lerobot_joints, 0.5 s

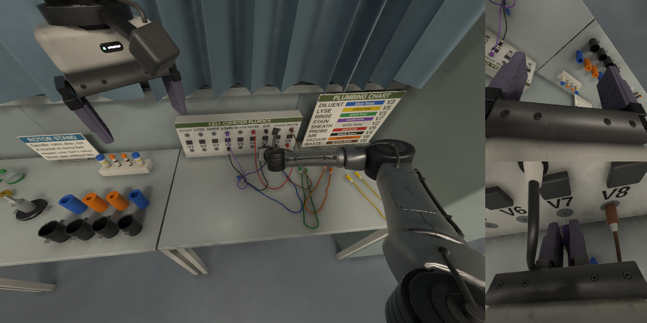R joints 71 70 -93 103 14 -64 -82, 581 -507 64, 71 -49 -50, -57 -82 0, 12. L joints 137 -1 -106 64 139 -98 62, 471 -76 477, 0 0 -100, 0 100 0, 94. Torso joints 256. Base. Camera 220 -51 605, 51 -44 -74, -65 -76 0
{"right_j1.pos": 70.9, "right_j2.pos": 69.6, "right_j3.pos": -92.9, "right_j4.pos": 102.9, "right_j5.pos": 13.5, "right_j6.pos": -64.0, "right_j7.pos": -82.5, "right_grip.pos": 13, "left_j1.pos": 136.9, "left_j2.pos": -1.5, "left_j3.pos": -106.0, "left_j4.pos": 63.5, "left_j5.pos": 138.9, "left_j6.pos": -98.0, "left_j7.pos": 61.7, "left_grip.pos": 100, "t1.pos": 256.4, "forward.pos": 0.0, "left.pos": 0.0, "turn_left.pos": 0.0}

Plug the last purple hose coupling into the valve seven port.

{"right_j1.pos": 71.3, "right_j2.pos": 69.0, "right_j3.pos": -92.7, "right_j4.pos": 101.6, "right_j5.pos": 14.3, "right_j6.pos": -64.2, "right_j7.pos": -83.4, "right_grip.pos": 0, "left_j1.pos": 136.9, "left_j2.pos": -1.5, "left_j3.pos": -106.0, "left_j4.pos": 63.5, "left_j5.pos": 138.9, "left_j6.pos": -98.0, "left_j7.pos": 61.7, "left_grip.pos": 100, "t1.pos": 256.4, "forward.pos": 0.0, "left.pos": 0.0, "turn_left.pos": 0.0}
